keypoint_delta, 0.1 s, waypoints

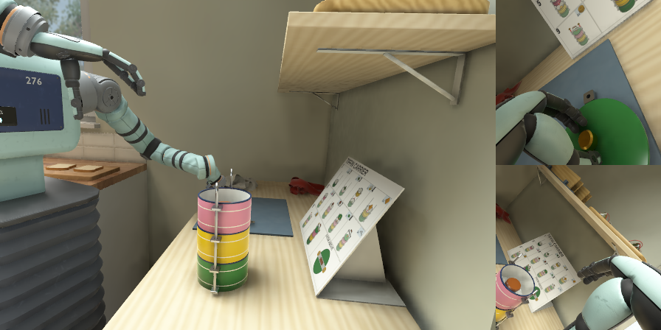R -221 -8 451, 38 91 19, 81 -42 40, 81, tips 13 -10 103, 20 89 104, 5 90 105. L -41 363 931, 0 100 0, -93 0 -37, 34, tips 13 -16 104, 20 -62 105, 5 -63 105. Base. Camera 1259, 1 19 98, 100 -4 0

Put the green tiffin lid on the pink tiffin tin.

R500500500t500500500i500500500m500500500 L499500500512500504492499497t500494500i500505499m500504500 B500501500
